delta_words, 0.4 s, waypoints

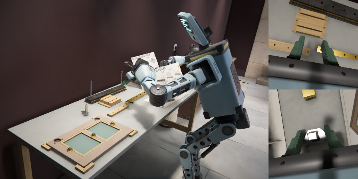R 268 675 1876, -25 89 -38, -83 0 55, 50. L -28 528 1442, -51 80 32, 53 1 85, 40. Base. Camera 707, 3 37 93, 100 -8 0

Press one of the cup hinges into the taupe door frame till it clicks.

R away 1 close 50 L right 0 B500500500
